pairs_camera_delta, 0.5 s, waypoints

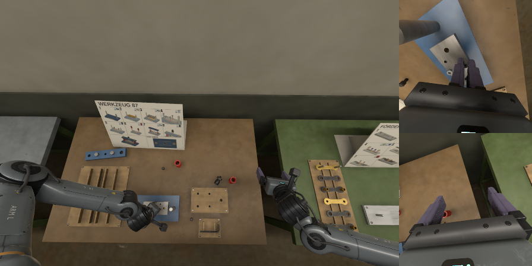R 301 169 702, 10 -30 95, 99 14 -6, 94. L -219 385 804, 0 36 93, -63 72 -28, 12. Base. Head 0 69. Camera 951, 0 -36 -93

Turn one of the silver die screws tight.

L: position x=+0 y=+0 z=+1 rotation rx=+0.0 ry=-0.3 rz=-0.8 grip=+15 | base forward=+0 left=+0 turn_left=+0.0
